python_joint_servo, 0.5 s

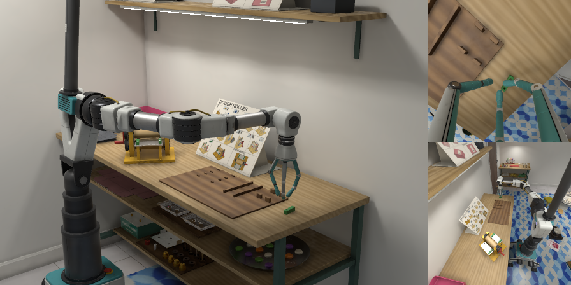R joints 101 77 -96 71 92 -90 74, 513 -706 865, -1 1 -100, 18 -98 -2, 24, tips 0 -24 199, 14 8 200, -13 8 200. Torso joints 271. Base. Camera -878 -2045 1663, 59 75 -29, 78 -62 -1
arm.servo_j([1.763, 1.345, -1.674, 1.245, 1.603, -1.564, 1.290])
arm.gripper.move(0.024)
arm.move_thumb(0.000, -0.024, 0.199)
arm.move_index(0.014, 0.008, 0.200)
arm.move_middle(-0.013, 0.008, 0.200)
torso.move(0.271)
base.move(0.000, 0.000, 0.000)

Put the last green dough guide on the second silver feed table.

arm.servo_j([1.713, 1.291, -1.675, 1.078, 1.607, -1.517, 1.195])
arm.gripper.move(0.025)
arm.move_index(0.014, 0.007, 0.200)
